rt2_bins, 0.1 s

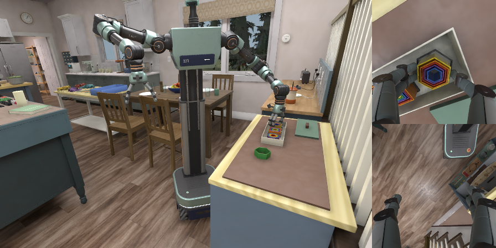R 363 -368 309, 0 0 -100, 0 100 0, 126, tips 0 -75 146, 12 74 147, -12 74 147. L 312 494 43, -1 0 -100, -34 94 0, 64, tips 0 41 145, 12 -40 146, -12 -40 146. Base. Camera 1356 -297 534, -92 15 -36, 18 98 -5

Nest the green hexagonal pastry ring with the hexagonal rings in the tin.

0 128 128 128 128 128 128 0 128 128 128 128 128 128 128 128 128 131 125 140 128 128 134 99 128 128 128 128 128 128 128 128 128 128 128 128
